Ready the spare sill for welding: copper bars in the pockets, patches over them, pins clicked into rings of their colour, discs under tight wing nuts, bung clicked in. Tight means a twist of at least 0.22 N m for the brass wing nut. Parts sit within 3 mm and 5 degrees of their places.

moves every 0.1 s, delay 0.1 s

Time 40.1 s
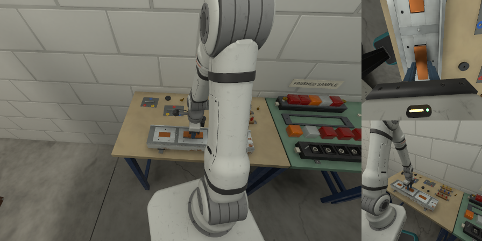C551 R513668359500600500507500600030e518525319 E485552

R500504500
R500504500
R500504500
R500504500
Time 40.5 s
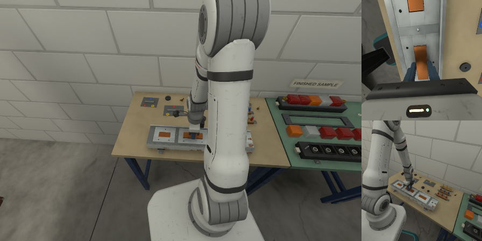C552 R513670359500600500507500600030e518526321 E485552

R500504500
R500504500
R500503500
hold
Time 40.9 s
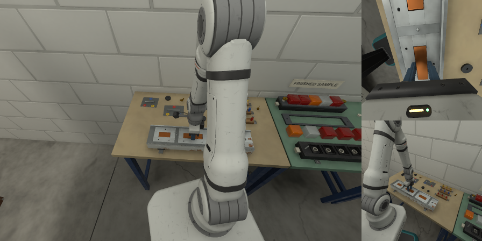C551 R513672359500600500507500600030e518527323 E485552

R500499500
hold
hold
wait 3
R500500500500500500510
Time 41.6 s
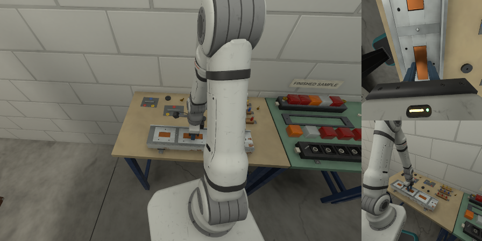C551 R513672359500600500507500600030e518527323 E485552

R500500500500500500507
hold
hold
hold
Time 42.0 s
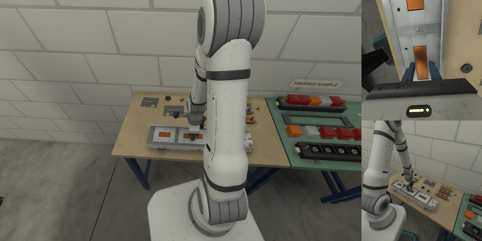C551 R513672359500600500507500600037e518527323 E485552

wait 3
R499490501500501500500
R496481504
R489478512500501500500
R480482523500501500491
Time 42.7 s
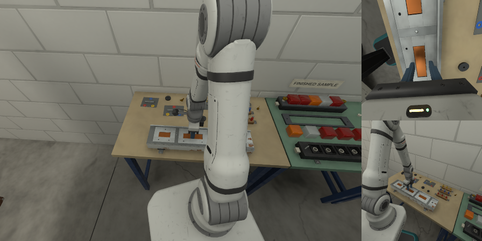C551 R512667361500600501508499600037e518525320 E485552

R471489534
R465496540
R462500543
R461503544
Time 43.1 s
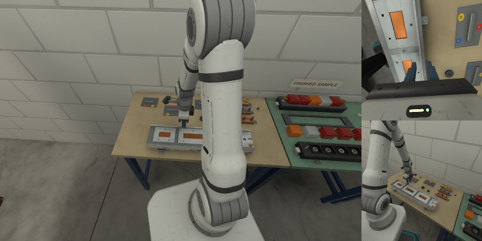C551 R499663375500600500509500600028e513527322 E485552

R462506544
R462509543
R462511543
R462512543
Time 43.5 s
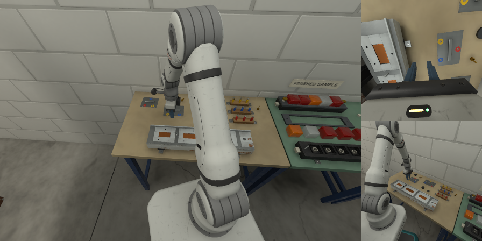C551 R485665391500600500509500600028e504536333 E485552

R462512543
R463512544
R463512543
R462512543
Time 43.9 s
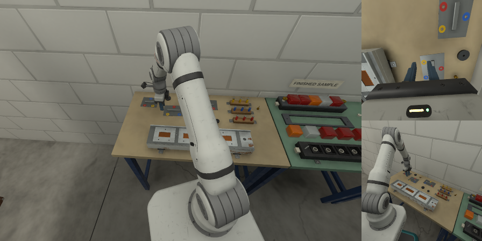C551 R468671411500600500509500600028e495549344 E485552

R462511543
R463511542
R467511538
R472511533
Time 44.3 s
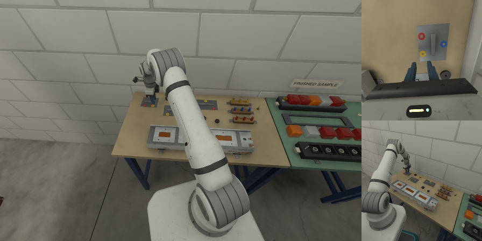C552 R452676428500600500509500600028e487568354 E485552

R481510523
R488509514
R494505506
R498502502
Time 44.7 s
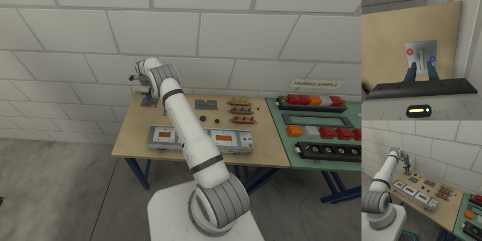C552 R445680436500600500509500600028e482584359 E485552

hold
hold
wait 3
R500505499500501500500
R500511499500502500500
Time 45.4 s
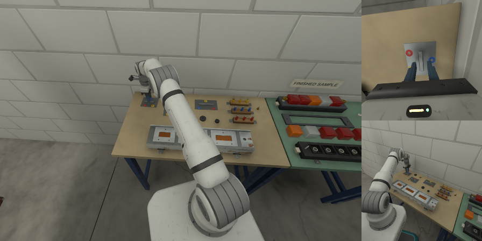C551 R445680437500600500509500600028e482585359 E485552

R500512499
R500509500
R500506500
R500504500
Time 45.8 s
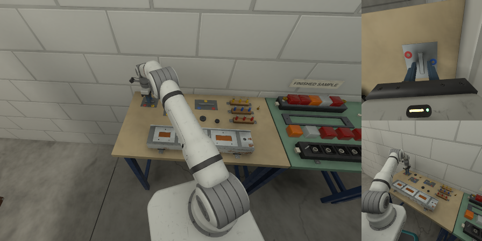C552 R445684437500600500510500599028e482587360 E485552

R500502500
hold
R500500499500500500472
hold
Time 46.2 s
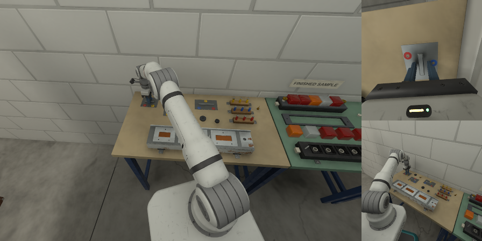C551 R445686437500600500510500599028e482588360 E485552

hold
hold
hold
hold
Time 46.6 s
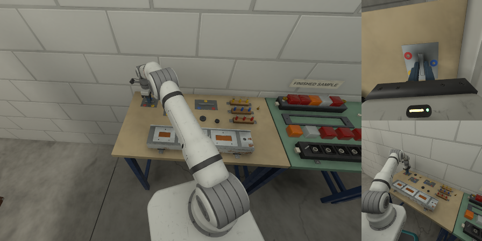C552 R445686436500600500510500599014e482588360 E485552

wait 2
R501490499
R502482496
R506477486
R510478473
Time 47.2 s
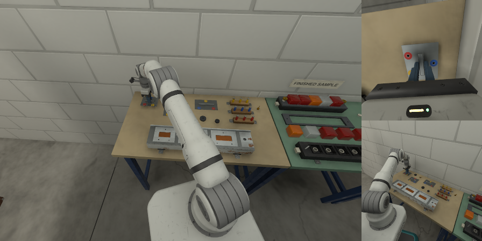C552 R445682436500600500510500599013e482585359 E485552

R515479461500499500500
R518480454
R520481451499499500500
R520482451499499500500
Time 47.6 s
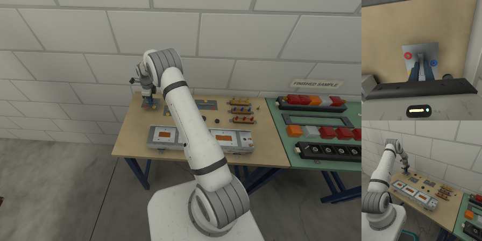C552 R450674422500600501510499600013e485564351 E485552

R521482450
R521482450499498499500
R520482450499497499500
R520484451499497500500
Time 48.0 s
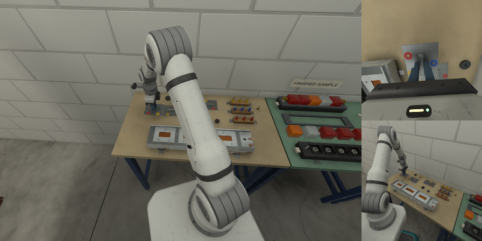C551 R459667401500600500508500600013e491546339 E485552

R520488450500498500500
R521492449
R520496449
R519499452
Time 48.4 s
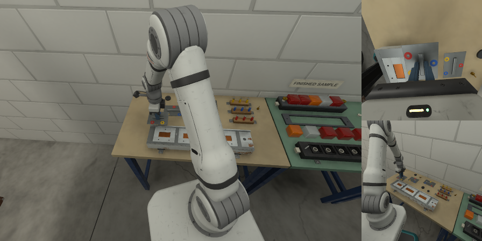C551 R467662381500600501505499600013e496533326 E485552

R517504459
R513508468
R508511481
R504512491
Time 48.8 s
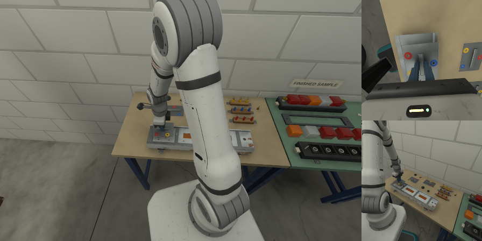C551 R474664363500600501505499600013e499527318 E485552

R502508496
hold
hold
hold
